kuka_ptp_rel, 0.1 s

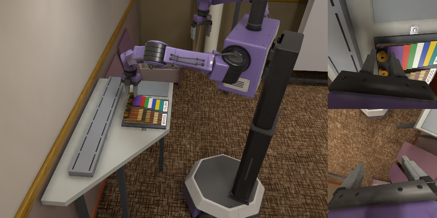R joints 154 74 35 129 74 105 -128, 383 -291 257, 0 0 -100, 62 79 0, 94. L joints 103 26 48 78 -49 -69 158, 575 185 64, 0 0 -100, -99 -15 0, 33. Torso joints 781. Base. Camera -114 1199 935, 34 -70 -63, -89 -45 2

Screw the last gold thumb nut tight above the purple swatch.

L: PTP_REL {A1 -0.63, A2 0.44, A3 1.08, A4 -0.03, A5 -0.79, A6 -0.74, A7 -7.67}
L: GRIP(14.3)
